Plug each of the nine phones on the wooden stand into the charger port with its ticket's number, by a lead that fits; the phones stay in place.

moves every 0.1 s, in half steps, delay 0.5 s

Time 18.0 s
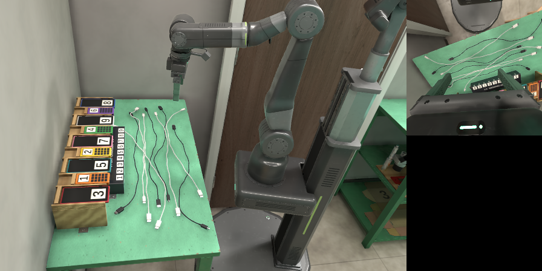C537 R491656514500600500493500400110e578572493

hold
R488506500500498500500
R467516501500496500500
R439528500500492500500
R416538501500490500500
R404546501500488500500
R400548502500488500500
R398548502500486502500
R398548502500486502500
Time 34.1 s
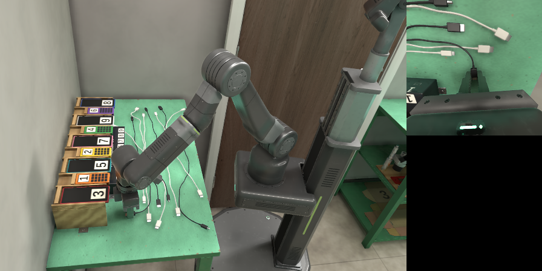C537 R462724427500600500531500405014e524600450

R502416508500502500500
R502406520500506498500
R502430559500508498500
R501470596500506500500
R501498614500506500500
R502508618500506500500
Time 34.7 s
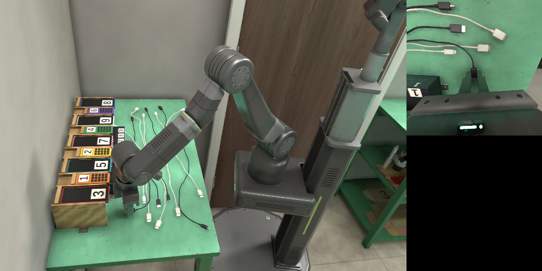C537 R462718427500600500532500405014e526597452

R502512618500506500500
R504514618502506500500
R503512616502506502500
R503512616
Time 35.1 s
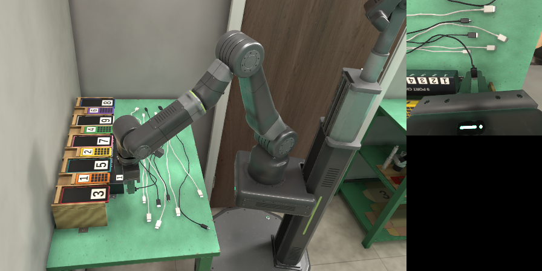C537 R462704439500600500527500404014e532590462

R502512618500504500500
R501512614500506500500
R495518597502506500500
R485524575502504500500
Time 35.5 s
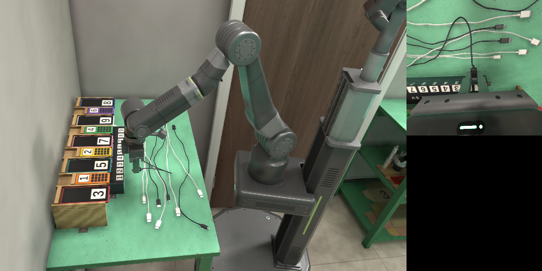C537 R462707464501600499523499403014e531588473

R472532540
R463536510
R466528495
R474512495
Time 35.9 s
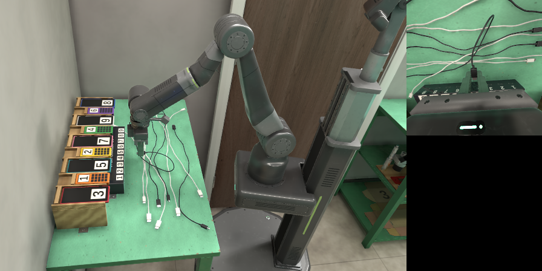C537 R462710490500600499519499402014e529587484

R485502497
hold
hold
hold
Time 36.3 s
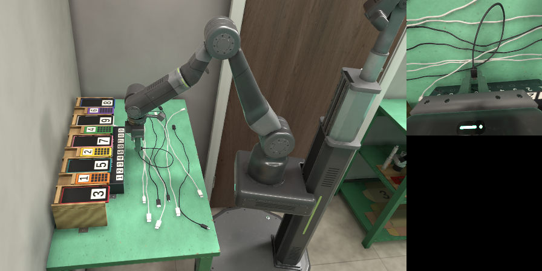C537 R456717500501600500517499402014e520593488

hold
hold
hold
hold
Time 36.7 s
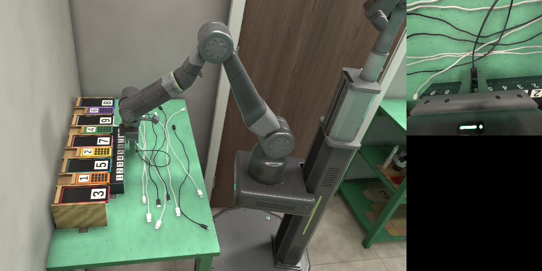C537 R452719499501600500517500402014e517595487

R494498499500502502500
R485498497
R481498496500500502500
R483498497501500504500
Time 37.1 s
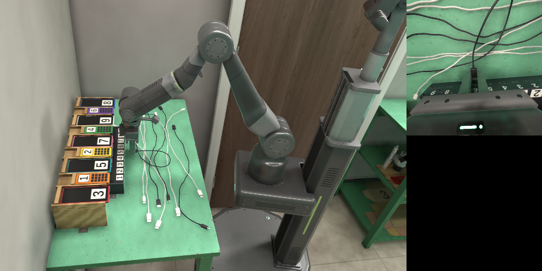C537 R452718499501600500517500402014e517595487

R483500497499500504500
R483498497
R487498498
hold
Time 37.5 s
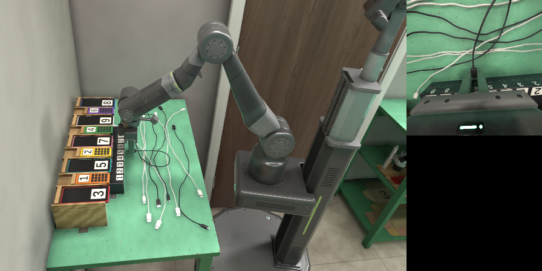C537 R450718498500600500516500401014e516595487

hold
hold
hold
R483498497499500506500
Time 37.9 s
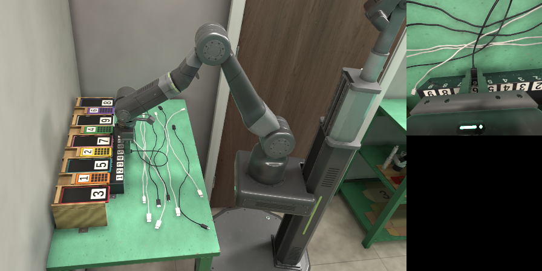C537 R447718498499600500517500401014e515597487

R477498497
R477498497500500508500
hold
hold
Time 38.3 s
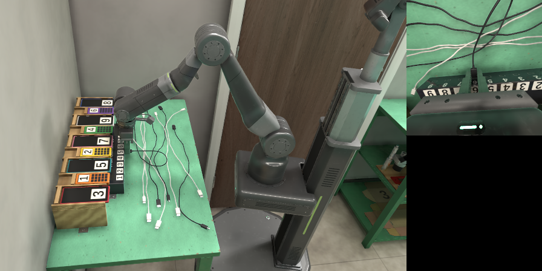C537 R447718498499600500517500401014e515597487

hold
hold
hold
R489498498499500504500
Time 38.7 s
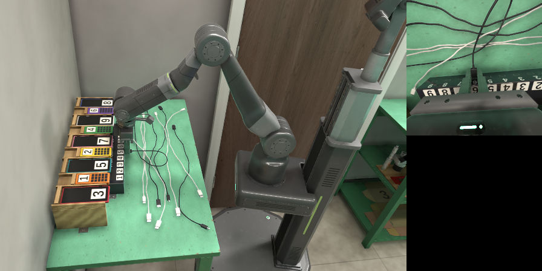C537 R447718498500600500517500401014e514597487

R500498500500500502511
R502498502500502500500
hold
hold
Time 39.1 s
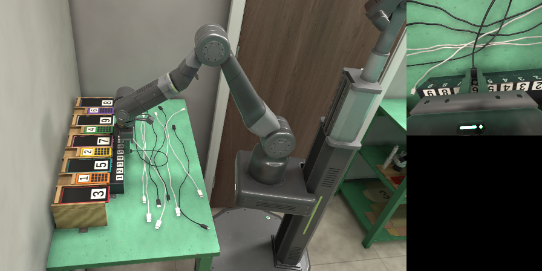C537 R447718498500600500517500401014e514597487

hold
hold
hold
hold
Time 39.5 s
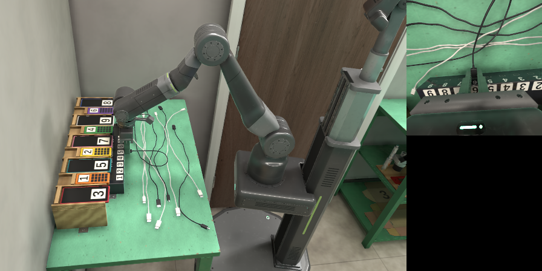C537 R447718498500600500517500401014e515597487

R511474502
R517452513500504500500
R515454544500524500500
R507472574500546500500
R499486594500560500500
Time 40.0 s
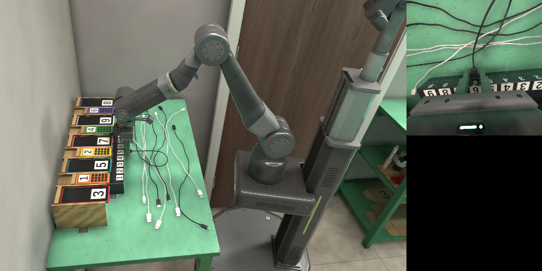C537 R447718498500600500516500401025e515597487

R494494603500564500500
R495498607500566500500
R495498607500566500500
R495498605502566500500
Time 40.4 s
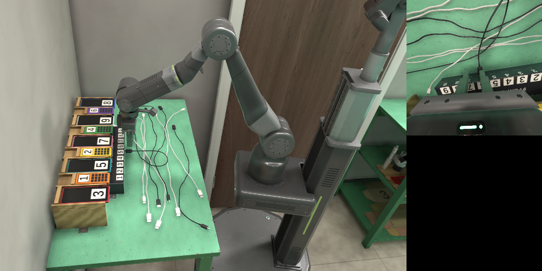C537 R449710504500600500504500400025e519593489

R495496605502566500500
R495496605500566502500
R493496606500564502500
R493498606500564500500
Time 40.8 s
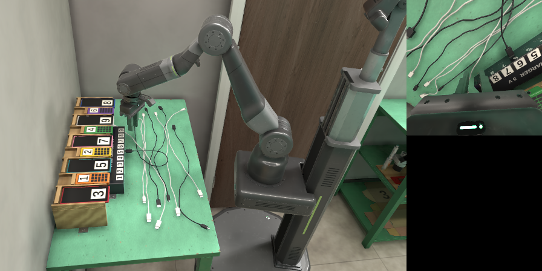C537 R448709527500600500456500410025e518594500

R494500603500566500500
R496514599502566500500
R496530589502562500500
R497540564500548500500
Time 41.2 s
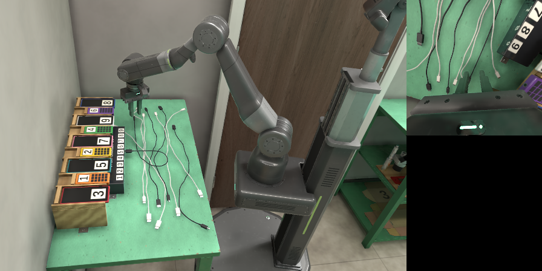C537 R447709550500600500418499442025e515599512

R500536539500532502500
R499520516502516502500
hold
hold
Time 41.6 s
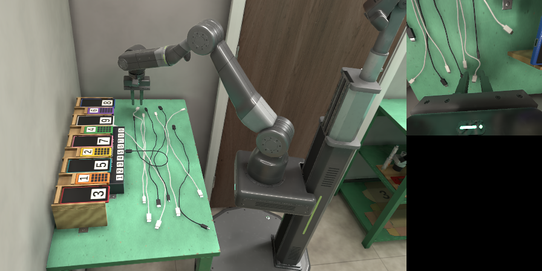C537 R445711573500600500401500488025e511606524

hold
hold
hold
R502498498
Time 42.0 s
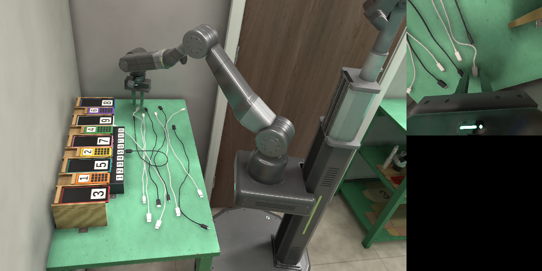C537 R444718581500600500400500509025e508613530

R501498496
hold
R501498496
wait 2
R502510500
R502522500500498500500
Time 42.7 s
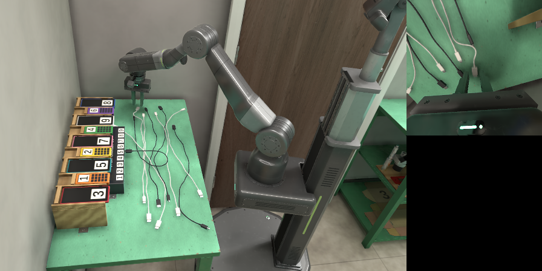C537 R444718580500600500400500509025e508613530

R502528500
R502524500
R502512498
R500502498
hold
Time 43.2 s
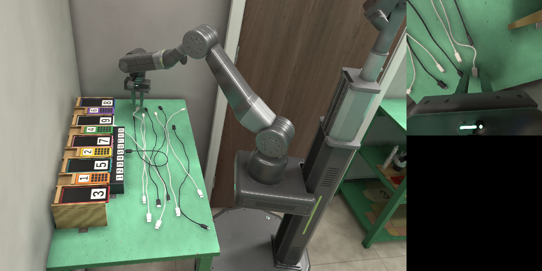C537 R444718580500600500400500509025e508613530

R502498500500500500476
hold
hold
hold
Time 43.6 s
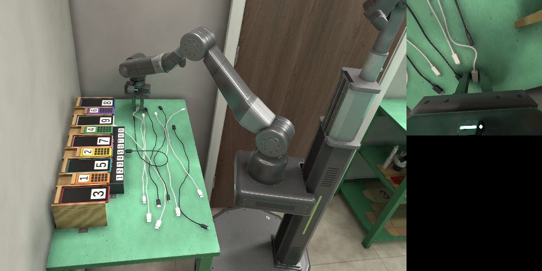C537 R444724580500600500400500508025e506615531

hold
hold
hold
hold
R502470498500496500500
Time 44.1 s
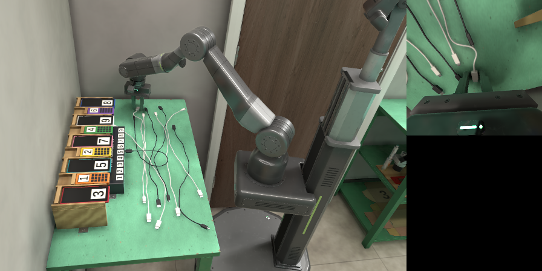C537 R444724580500600500400500508025e506616531

R501440496500488500500
R504410489500470500500
R507402474500452500500
R514430438500444500500
R520472400500444500500
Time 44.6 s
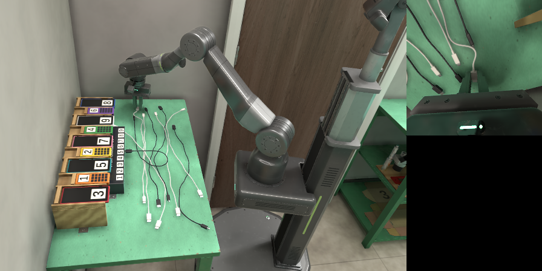C537 R444723580500600500400500507014e506616531

R525498381500446500500
R526506378500448500500
R528508378500448498500
R528508378500448498500
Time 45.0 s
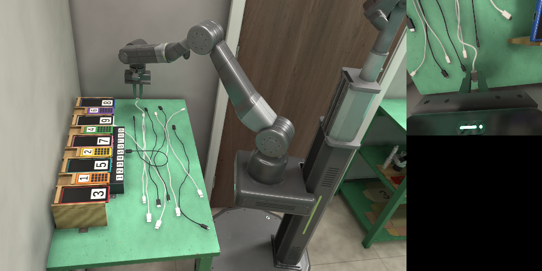C537 R445705576499600500402499481014e512607527

R526508378500448500500
R527508380498448500500
R527508380498448500500
R526508378500448500500
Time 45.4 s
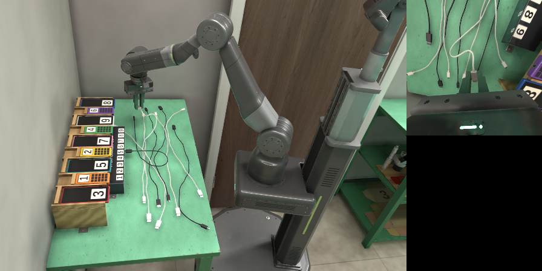C537 R450705551500600500418500443014e518597514

R526508378500448500500
R527508380498448500500
R527508380498448498500
R525508381500450500500
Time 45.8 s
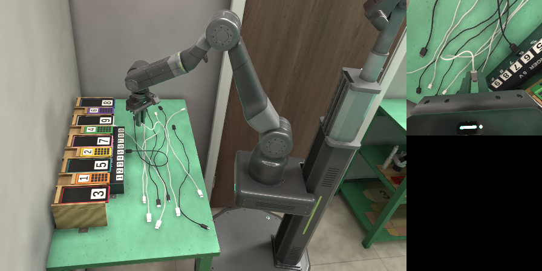C537 R456707524500600500447500415014e523591501

R519514392500454500500
R506520411498460500500
R485530444498476498500
R466536472
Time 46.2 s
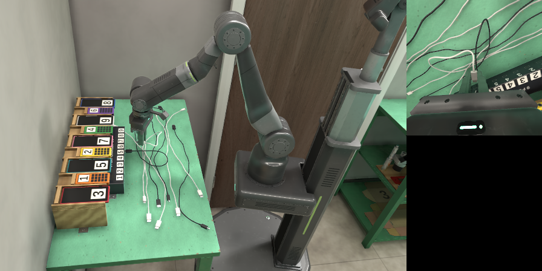C537 R461709498500600500484500401014e528587489

R463530489
R471514496
R485504499
hold
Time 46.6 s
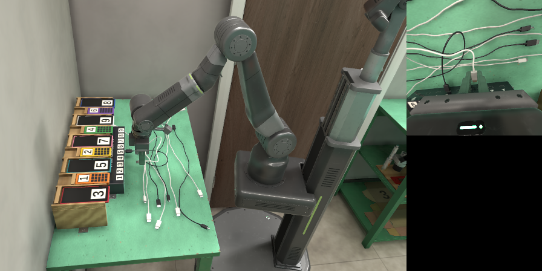C537 R464713476500600500516500401014e530587478

R502498502500500502500
hold
hold
hold
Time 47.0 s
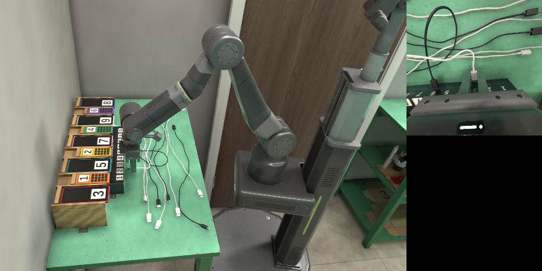C537 R457718474501600500517500402014e522593475

hold
hold
R501498504
hold
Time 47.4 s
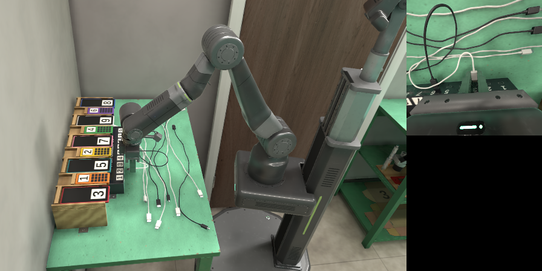C537 R457718474500600500517500402014e522593475

hold
hold
hold
hold
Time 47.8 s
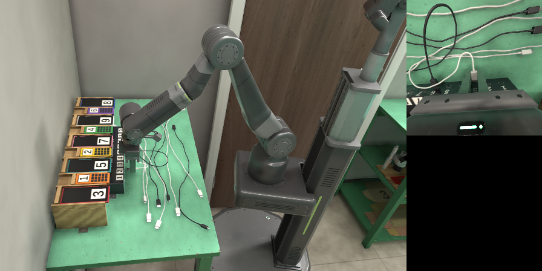C537 R457718474500600500517500402014e522593475

R494500499
R485500497
R481500496498500502500
R481500498
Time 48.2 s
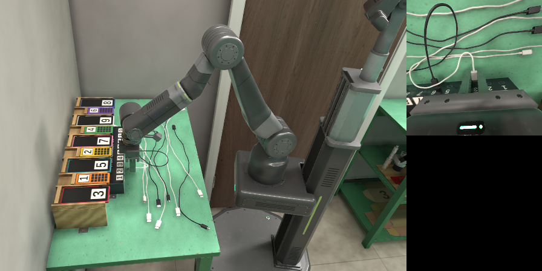C537 R456718474500600500517500402014e522593475

R479500498
R475500497499502506500
R475500497
R477500497499500506500
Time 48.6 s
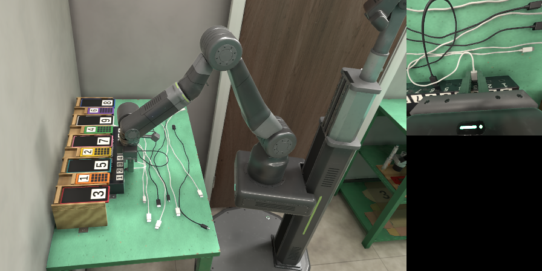C537 R454718473500600500517500402014e520594475

hold
hold
hold
hold
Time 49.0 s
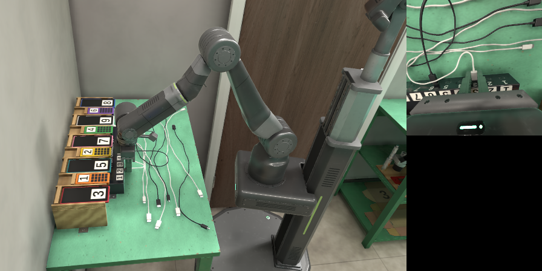C537 R453718473500600500517500401014e519595475

hold
R473500495498500509500
R469500496498500511500
R468500494
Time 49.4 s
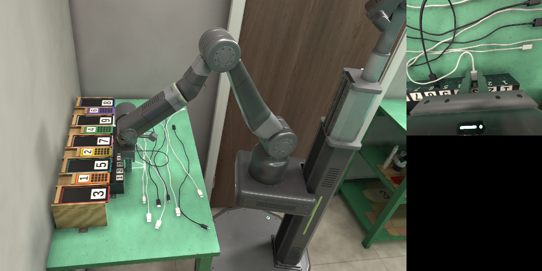C537 R453718473501600500517500401014e519595475

hold
hold
hold
hold
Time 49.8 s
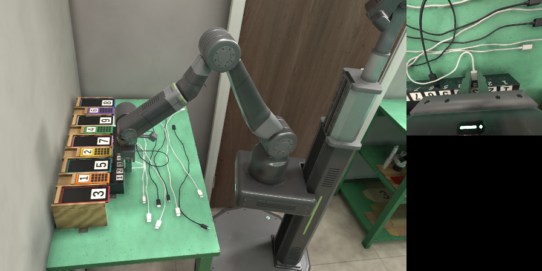C537 R453718473501600500517500401014e519595475

hold
hold
hold
hold
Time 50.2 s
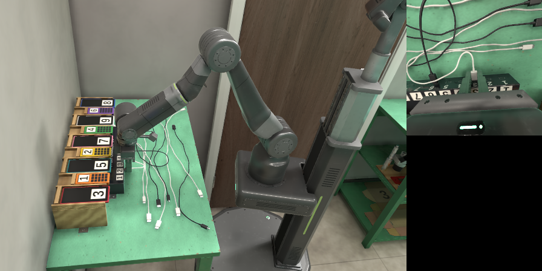C537 R453718473501600501517500401014e518596474

hold
hold
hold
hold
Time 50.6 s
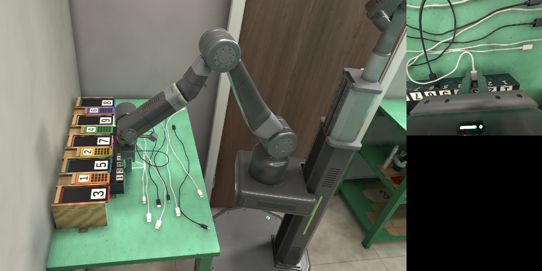C537 R453718473501600501517500401014e518596474

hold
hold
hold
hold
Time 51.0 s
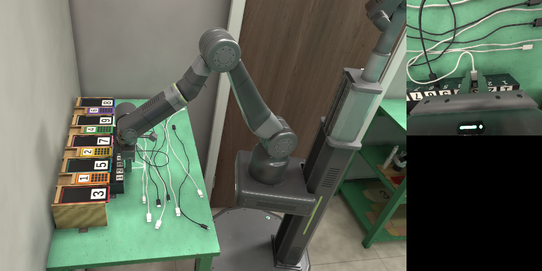C537 R453718473500600501517500402014e518596474

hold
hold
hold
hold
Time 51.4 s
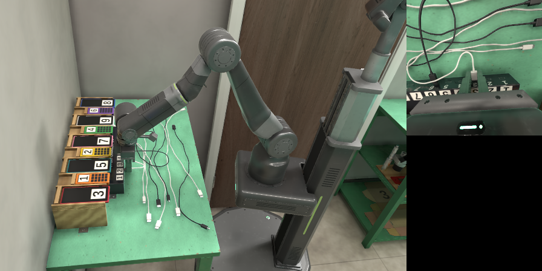C537 R453718473500600501517501402014e518596474

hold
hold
R473500495490500510500
R475498497488500511500
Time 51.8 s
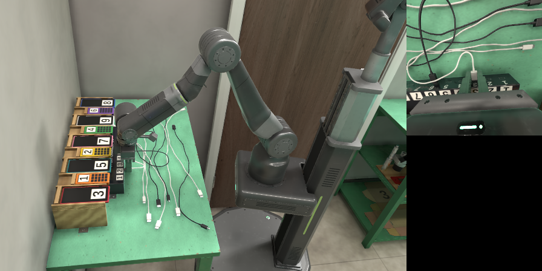C537 R453718473500600501517501402014e518596474

R474498495500500510500
R472498493512500510500
R470498494506502509500
R466496495496500511500
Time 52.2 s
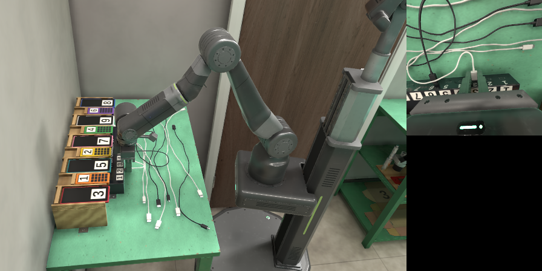C537 R453718473500600500517500402014e518596474

R466496495492500512500
hold
hold
R479498496495500507500
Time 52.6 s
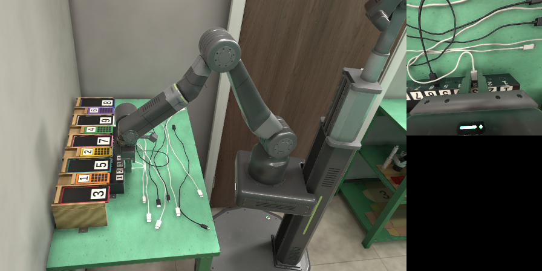C537 R453718473500600503517503402014e519595474

R489498498497500505500
R498498500498500500500
R506498501498500498500
R506498501
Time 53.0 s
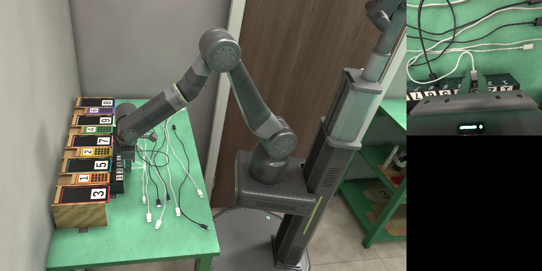C537 R453718473500600501517501401014e519596474

R506498501
hold
hold
R504498501
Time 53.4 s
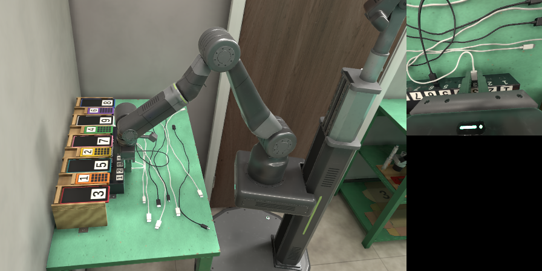C537 R453718473500600501517501401014e519595474

R502498502498500498511
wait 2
R502498500
hold
R502500500500500500500
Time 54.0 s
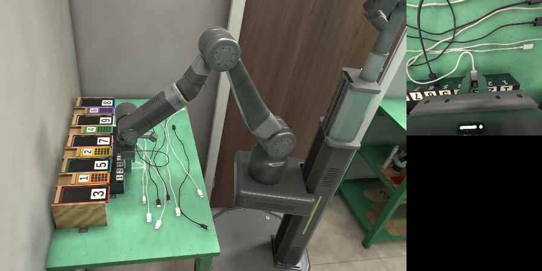C537 R453718473500600500517501401014e520595475

hold
hold
R507472503
R512448510500500500495
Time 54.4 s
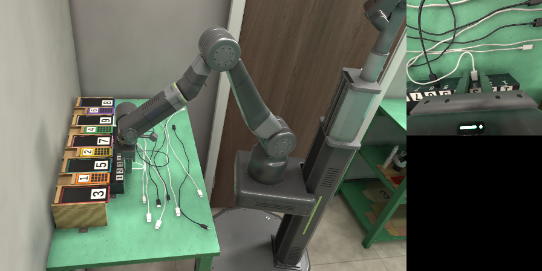C537 R453718473500600500517500401025e520595475

R510440539500496500500
R504450571500490500500
R493474597500488500500
R486496613500486500500
R484506620500484500500
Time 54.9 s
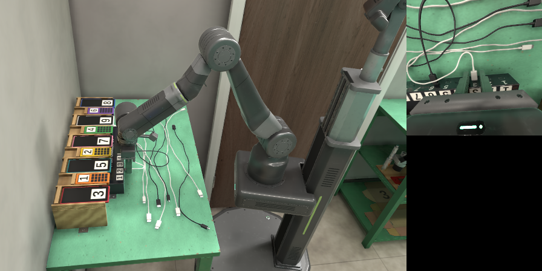C537 R453716473500600500517500401025e521594475

R485512615502484500500
R486532593502486500500
R486548564500488502500
R493548534
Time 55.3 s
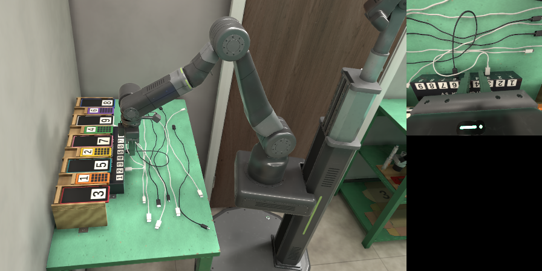C537 R454706487500600500523500403020e526589483

R498538513502498500500
R500534502
R500530498500500500481
R502516498500500502500
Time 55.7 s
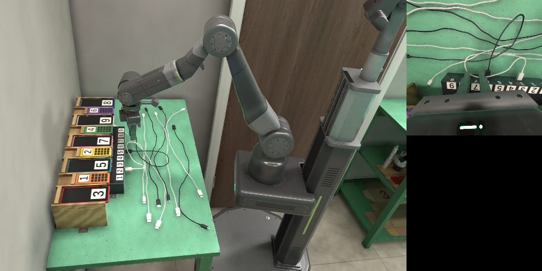C537 R450710511501600499534499406020e519593494

R502504500
hold
R502500500
hold
